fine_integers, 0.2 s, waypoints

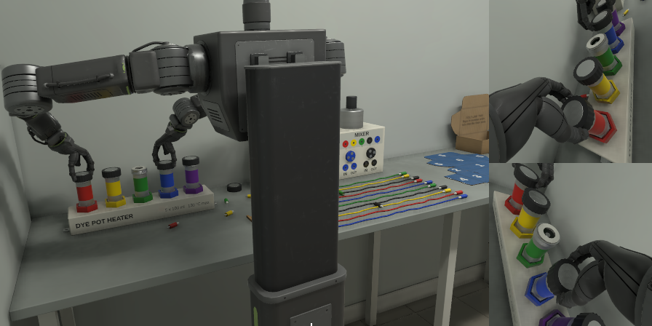R 488 146 176, 0 0 -100, 83 56 0, 52, tips 8 7 104, 20 72 105, 6 72 105, -9 36 47, -18 35 43. L 502 412 176, 0 0 -100, -68 73 0, 52, tips 14 -7 104, 20 -72 105, 5 -71 105, -8 -36 47, -18 -35 43. Base. Camera -825 452 528, 88 -40 -27, -43 -90 -4
48795,14629,17595,14767,27697,-21,5189,754,744,10433,2049,7172,10547,641,7214,10508,-851,3642,4704,-1837,3484,4268,50173,41150,17571,11537,-29210,54,5202,1429,-684,10442,2005,-7180,10520,462,-7112,10521,-818,-3609,4725,-1841,-3516,4282,0,0,0

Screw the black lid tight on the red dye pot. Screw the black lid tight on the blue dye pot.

48780,14587,17622,13947,28115,-44,3740,1911,2534,10323,1790,6272,10514,462,6307,10344,-860,3663,4693,-1811,3481,4266,50125,41106,17565,11485,-29218,58,3685,500,-2583,10143,1873,-6155,10522,623,-6201,10419,-829,-3556,4688,-1800,-3456,4284,-5,-2,0
